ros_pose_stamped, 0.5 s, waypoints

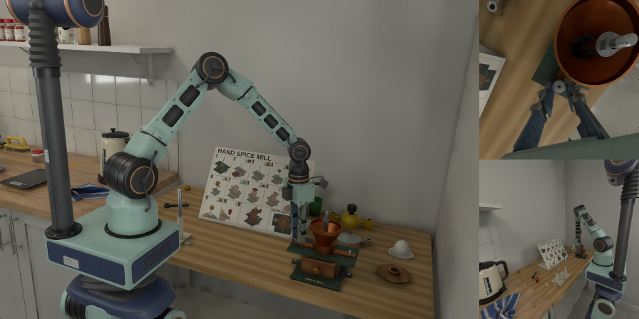R 392 -360 105, 1 -7 -100, -68 -73 5, 23. Base. Camera -745 -656 706, 87 39 -29, 42 -91 3
pose: {position: {x: 0.3920, y: -0.3598, z: 0.1047}, orientation: {x: 0.931, y: -0.364, z: 0.016, w: 0.030}}
gripper: {position: 0.0234}
base: {forward: 0.0000, left: 0.0000, turn_left: 0.000}

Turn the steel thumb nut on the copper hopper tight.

pose: {position: {x: 0.3923, y: -0.3604, z: 0.1056}, orientation: {x: 0.594, y: -0.804, z: 0.031, w: 0.018}}
gripper: {position: 0.0004}
base: {forward: 0.0004, left: -0.0001, turn_left: 0.001}
